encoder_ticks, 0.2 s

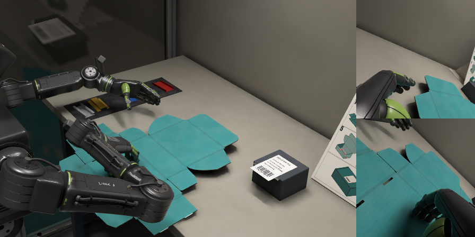R joints 67 19 -81 127 26 -104 83, 402 8 18, 14 0 -99, 98 15 14, 51, tips 14 13 124, 21 79 125, 4 80 125, -12 81 122, -28 83 109. L joints 51 48 -45 71 124 -43 11, 618 214 81, 1 -94 -34, -100 -1 0, 96, tips 15 12 123, 21 -106 124, 4 -106 125, -13 -107 122, -28 -104 102. Torso joints 293. Base. Camera -212 -1171 960, 50 71 -50, 82 -57 1
2807,2268,1128,3491,2345,864,2993,51,14,13,124,21,79,125,4,80,125,-12,81,122,-28,83,109,2629,2595,1533,2859,3459,1559,2178,96,15,12,123,21,-106,124,4,-106,125,-13,-107,122,-28,-104,102,293,0,0,2048

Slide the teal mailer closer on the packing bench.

2805,2266,1041,3524,2210,849,3035,53,15,13,125,22,81,125,4,80,125,-12,81,122,-28,83,109,2630,2594,1533,2858,3459,1559,2178,96,15,12,123,21,-106,124,4,-106,125,-13,-107,122,-28,-104,102,293,0,0,2048
